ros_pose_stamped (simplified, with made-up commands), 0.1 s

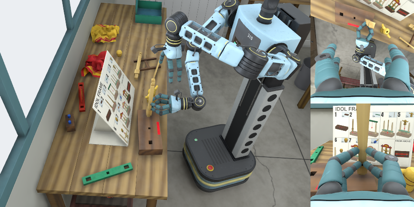R 566 59 121, 97 -25 -7, -25 -97 2, 12, tips 19 -13 130, 19 15 130, -19 10 128, -19 -10 128. L 515 84 349, 0 0 -100, 0 -100 0, 112, tips 19 66 131, 19 -66 131, -19 -66 131, -19 66 131. Base. Camera 909 948 1098, -26 -65 -71, -95 30 7
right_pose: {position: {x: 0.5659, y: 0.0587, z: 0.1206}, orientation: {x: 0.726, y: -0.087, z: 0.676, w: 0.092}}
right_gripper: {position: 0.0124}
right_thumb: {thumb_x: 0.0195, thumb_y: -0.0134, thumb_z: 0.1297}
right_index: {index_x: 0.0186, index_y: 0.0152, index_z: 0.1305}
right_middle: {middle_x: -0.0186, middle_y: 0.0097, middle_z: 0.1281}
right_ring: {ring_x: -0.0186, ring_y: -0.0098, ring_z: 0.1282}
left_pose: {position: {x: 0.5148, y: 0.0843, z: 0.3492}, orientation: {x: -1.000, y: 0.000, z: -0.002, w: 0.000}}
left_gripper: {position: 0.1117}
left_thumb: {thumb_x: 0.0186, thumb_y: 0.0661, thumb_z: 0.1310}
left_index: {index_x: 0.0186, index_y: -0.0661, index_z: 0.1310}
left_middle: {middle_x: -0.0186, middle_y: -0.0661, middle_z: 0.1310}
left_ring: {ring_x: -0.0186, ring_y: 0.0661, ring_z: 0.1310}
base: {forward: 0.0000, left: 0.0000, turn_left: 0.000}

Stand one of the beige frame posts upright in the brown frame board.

right_pose: {position: {x: 0.5692, y: 0.0565, z: 0.1119}, orientation: {x: 0.732, y: -0.084, z: 0.670, w: 0.093}}
right_gripper: {position: 0.0000}
right_thumb: {thumb_x: 0.0182, thumb_y: 0.0146, thumb_z: 0.1118}
right_index: {index_x: 0.0186, index_y: -0.0268, index_z: 0.0985}
right_middle: {middle_x: -0.0186, middle_y: -0.0254, middle_z: 0.1001}
right_ring: {ring_x: -0.0186, ring_y: 0.0261, ring_z: 0.1000}
left_pose: {position: {x: 0.5198, y: 0.0847, z: 0.3467}, orientation: {x: -1.000, y: 0.000, z: 0.001, w: 0.000}}
